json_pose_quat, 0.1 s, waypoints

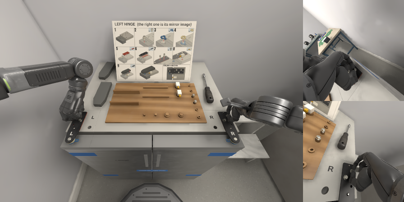R 434 -345 6, 4 -1 -100, 94 -34 4, 0, tips 17 35 106, 20 56 108, 7 45 63, -10 43 56, -22 42 51. L 431 330 5, -4 2 -100, 92 -39 -4, 0, tips 17 -36 106, 19 -56 108, 7 -45 63, -11 -43 56, -22 -42 51. Base. Head 0 43. Camera 128 -1 466, 65 0 -76, 0 -100 0
{"right": {"position": [0.434, -0.345, 0.006], "rotation": [0.016, 0.819, 0.574, 0.013], "gripper": 0.000, "thumb": [0.017, 0.035, 0.106], "index": [0.020, 0.056, 0.108], "middle": [0.007, 0.045, 0.063], "ring": [-0.010, 0.043, 0.056], "little": [-0.022, 0.042, 0.051]}, "left": {"position": [0.431, 0.330, 0.005], "rotation": [0.018, -0.834, -0.551, 0.013], "gripper": 0.000, "thumb": [0.017, -0.036, 0.106], "index": [0.019, -0.056, 0.108], "middle": [0.007, -0.045, 0.063], "ring": [-0.011, -0.043, 0.056], "little": [-0.022, -0.042, 0.051]}, "base": [0.000, 0.000, 0.000], "head": [0.001, 0.751]}

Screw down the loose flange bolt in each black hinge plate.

{"right": {"position": [0.434, -0.343, 0.005], "rotation": [0.015, 0.816, 0.578, 0.013], "thumb": [0.019, 0.042, 0.103], "index": [0.021, 0.048, 0.104], "middle": [0.007, 0.045, 0.065]}, "left": {"position": [0.431, 0.331, 0.005], "rotation": [0.018, -0.831, -0.556, 0.012], "thumb": [0.019, -0.043, 0.102], "index": [0.021, -0.049, 0.104], "ring": [-0.010, -0.042, 0.057], "little": [-0.021, -0.042, 0.051]}}
